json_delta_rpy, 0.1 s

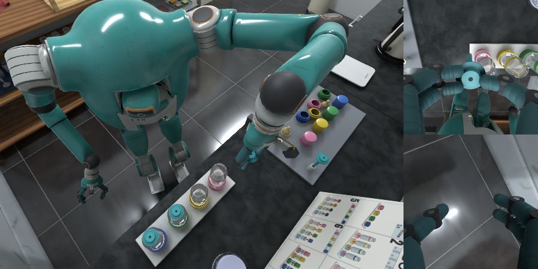R 148 -386 465, 35 -37 -86, -15 -93 34, 61, tips 0 -39 145, 12 39 146, -12 39 146. L 443 190 1041, 1 -1 -100, 31 -95 1, 18, tips 0 19 129, 12 -17 130, -12 -16 130. Base. Camera 598 -35 1536, -46 23 -86, 41 91 3

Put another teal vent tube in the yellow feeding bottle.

{"left": {"position": {"x": 0.1, "y": -27.9, "z": 0.9}, "grip": 0.03}}
